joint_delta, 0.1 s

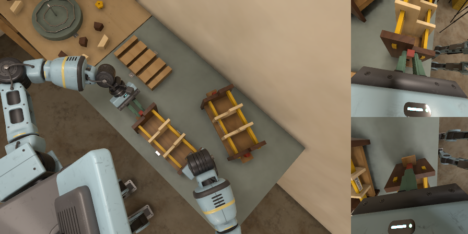R joints 106 19 -84 96 86 -95 -24, 473 -41 140, 0 0 -100, -98 -17 0, 0. L joints 107 80 -100 116 -57 48 -62, 422 272 127, 14 -70 -70, -98 -19 -1, 17. Torso joints 453. Base. Camera 385 -32 1137, 14 19 -97, 81 -59 0

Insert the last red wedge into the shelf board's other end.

R499501500501499501500501 L497500500498503502491483 B500500500
